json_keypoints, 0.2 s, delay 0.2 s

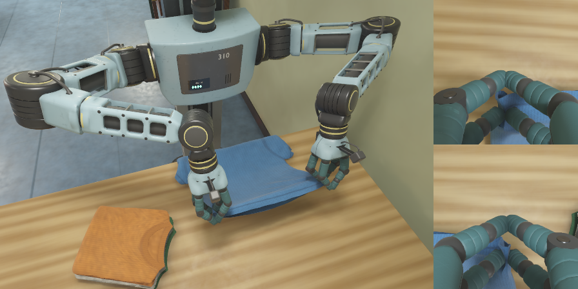R 506 -108 1009, 45 3 -89, 0 -100 -3, 0, tips 19 -3 131, 19 6 133, -19 7 132, -19 -7 132. L 510 198 1009, 45 -3 -89, 1 -100 3, 0, tips 19 4 131, 19 -5 133, -19 -8 129, -19 7 128. Base. Camera 712 -173 1567, -57 19 -80, 30 95 1
{"right": {"points": [452.4, -111.7, 1116.2, 506.4, -98.1, 1009.5, 506.4, -118.1, 1008.8], "thumb": [18.6, -3.1, 130.8], "index": [18.6, 5.8, 132.7], "middle": [-18.6, 7.4, 132.4], "ring": [-18.6, -7.3, 132.4]}, "left": {"points": [455.9, 201.5, 1116.3, 510.1, 188.2, 1009.6, 510.0, 208.2, 1008.9], "thumb": [18.7, 4.3, 131.0], "index": [18.6, -4.6, 132.6], "middle": [-18.6, -8.5, 128.6], "ring": [-18.6, 6.9, 128.1]}, "base": [0.0, 0.0, 0.000]}

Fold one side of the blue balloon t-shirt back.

{"right": {"points": [479.7, -110.0, 1078.1, 532.8, -98.0, 970.7, 532.8, -118.0, 970.3], "thumb": [18.6, 23.7, 111.6], "index": [18.6, -35.8, 97.8], "middle": [-18.6, -34.4, 98.5], "ring": [-18.6, 34.8, 98.6]}, "left": {"points": [483.3, 200.3, 1078.7, 536.6, 188.4, 971.3, 536.5, 208.4, 970.9], "thumb": [18.7, -23.1, 112.2], "index": [18.6, 36.0, 97.9], "middle": [-18.6, 24.0, 105.4], "ring": [-18.6, -23.9, 106.1]}, "base": [0.2, 0.0, 0.000]}
